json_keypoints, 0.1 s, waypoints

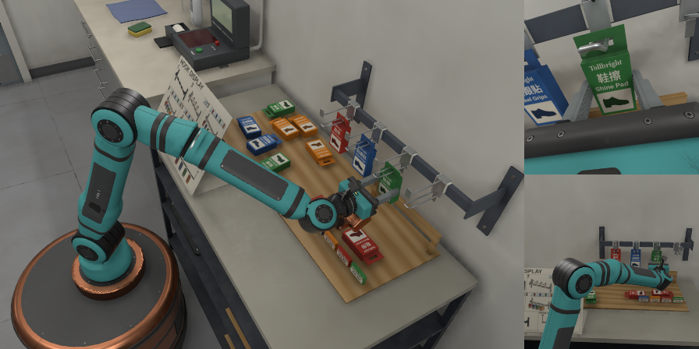R 637 -692 200, 96 -26 6, -26 -97 0, 56. Base. Camera -208 -1056 1031, 51 51 -69, 72 -69 3
{"arm": {"points": [520.9, -660.5, 192.8, 646.4, -655.2, 199.7, 626.7, -728.3, 199.5]}, "base": [0.0, 0.0, 0.000]}

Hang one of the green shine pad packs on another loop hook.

{"arm": {"points": [524.9, -661.2, 192.8, 649.5, -659.6, 199.8, 631.6, -725.4, 199.7]}, "base": [0.6, -1.0, 0.000]}
